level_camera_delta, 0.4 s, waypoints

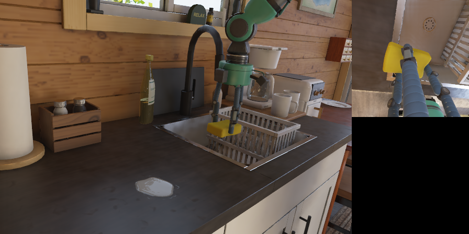R 187 281 854, 0 100 2, -16 -2 99, 61. Camera 524, 2 30 95, 100 -8 0

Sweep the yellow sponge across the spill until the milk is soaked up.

R433514422498501500499
